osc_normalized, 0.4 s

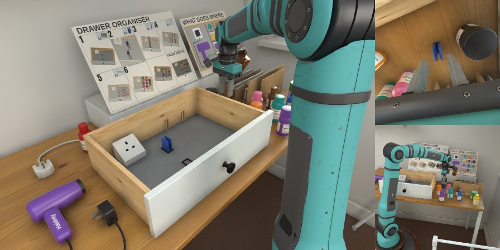R 695 -107 89, 0 0 -100, 94 35 0, 35. Base. Camera -120 281 500, 82 -22 -53, -29 -96 -4

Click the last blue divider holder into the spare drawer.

[0.001, -0.008, -0.208, 0.001, 0.003, -0.011, 0.36, 0.000, 0.000, 0.000]
